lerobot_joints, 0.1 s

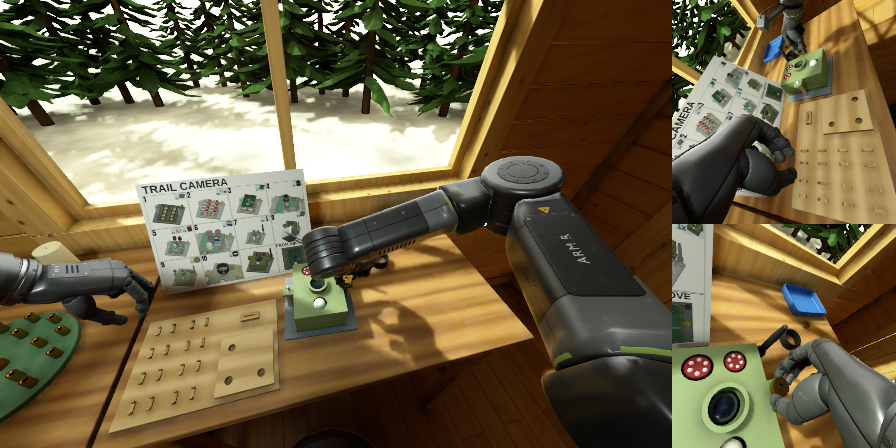R joints 99 26 -109 116 63 -100 138, 432 -124 85, 0 1 -100, 68 -73 -1, 19, tips 15 29 124, 24 64 126, 6 63 125, -10 43 56, -22 42 51. L joints 99 83 -92 119 109 -60 -28, 379 290 172, 0 1 -100, -51 86 0, 13, tips 15 -33 125, 24 -61 126, 7 -61 126, -10 -41 66, -22 -39 59. Torso joints 291. Base. Camera 96 -17 563, 74 -17 -65, -22 -98 1
{"right_j1.pos": 98.6, "right_j2.pos": 26.2, "right_j3.pos": -108.6, "right_j4.pos": 115.7, "right_j5.pos": 62.9, "right_j6.pos": -100.0, "right_j7.pos": 137.6, "right_grip.pos": 20, "right_thumb_x.pos": 15.4, "right_thumb_y.pos": 29.0, "right_thumb_z.pos": 124.1, "right_index_x.pos": 23.7, "right_index_y.pos": 63.9, "right_index_z.pos": 125.6, "right_middle_x.pos": 5.7, "right_middle_y.pos": 62.8, "right_middle_z.pos": 125.0, "right_ring_x.pos": -10.5, "right_ring_y.pos": 43.1, "right_ring_z.pos": 55.8, "right_little_x.pos": -21.9, "right_little_y.pos": 41.7, "right_little_z.pos": 51.0, "left_j1.pos": 99.2, "left_j2.pos": 83.0, "left_j3.pos": -92.2, "left_j4.pos": 118.7, "left_j5.pos": 108.8, "left_j6.pos": -60.2, "left_j7.pos": -27.5, "left_grip.pos": 13, "left_thumb_x.pos": 15.0, "left_thumb_y.pos": -32.9, "left_thumb_z.pos": 124.7, "left_index_x.pos": 24.2, "left_index_y.pos": -60.8, "left_index_z.pos": 125.7, "left_middle_x.pos": 6.6, "left_middle_y.pos": -60.7, "left_middle_z.pos": 125.7, "left_ring_x.pos": -10.0, "left_ring_y.pos": -40.5, "left_ring_z.pos": 66.1, "left_little_x.pos": -21.7, "left_little_y.pos": -39.4, "left_little_z.pos": 59.2, "t1.pos": 291.0, "forward.pos": 0.0, "left.pos": 0.0, "turn_left.pos": 0.0}

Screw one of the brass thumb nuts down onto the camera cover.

{"right_j1.pos": 101.5, "right_j2.pos": 17.9, "right_j3.pos": -113.2, "right_j4.pos": 103.9, "right_j5.pos": 80.4, "right_j6.pos": -102.5, "right_j7.pos": 158.3, "right_grip.pos": 5, "right_thumb_x.pos": 19.5, "right_thumb_y.pos": 42.5, "right_thumb_z.pos": 120.2, "right_index_x.pos": 22.6, "right_index_y.pos": 54.8, "right_index_z.pos": 123.3, "right_middle_x.pos": 5.7, "right_middle_y.pos": 59.5, "right_middle_z.pos": 123.7, "right_ring_x.pos": -10.6, "right_ring_y.pos": 42.8, "right_ring_z.pos": 55.8, "right_little_x.pos": -21.3, "right_little_y.pos": 41.3, "right_little_z.pos": 51.4, "left_j1.pos": 97.8, "left_j2.pos": 82.9, "left_j3.pos": -92.0, "left_j4.pos": 118.6, "left_j5.pos": 108.4, "left_j6.pos": -59.5, "left_j7.pos": -27.9, "left_grip.pos": 13, "left_thumb_x.pos": 15.1, "left_thumb_y.pos": -33.0, "left_thumb_z.pos": 124.7, "left_index_x.pos": 24.1, "left_index_y.pos": -60.7, "left_index_z.pos": 125.8, "left_middle_x.pos": 6.6, "left_middle_y.pos": -60.7, "left_middle_z.pos": 125.7, "left_ring_x.pos": -10.1, "left_ring_y.pos": -40.6, "left_ring_z.pos": 65.6, "left_little_x.pos": -21.5, "left_little_y.pos": -39.4, "left_little_z.pos": 59.2, "t1.pos": 296.0, "forward.pos": 0.1, "left.pos": 0.0, "turn_left.pos": 0.0}
